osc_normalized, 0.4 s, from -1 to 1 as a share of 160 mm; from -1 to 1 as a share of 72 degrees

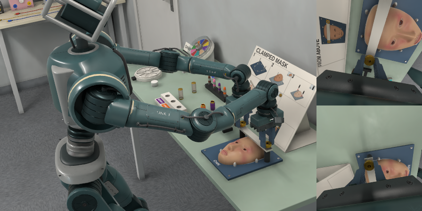R 609 -124 91, 1 -1 -100, -97 -26 -1, 26. L 574 43 87, 0 1 -100, -98 -22 -1, 26. Base. Camera 64 -1430 1024, 11 87 -47, 98 -18 -11

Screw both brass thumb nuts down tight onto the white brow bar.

[0.000, 0.000, 0.000, 0.012, -0.005, -0.648, 1.00, 0.007, -0.007, -0.007, 0.002, 0.008, -0.650, 1.00, 0.000, 0.000, 0.000]
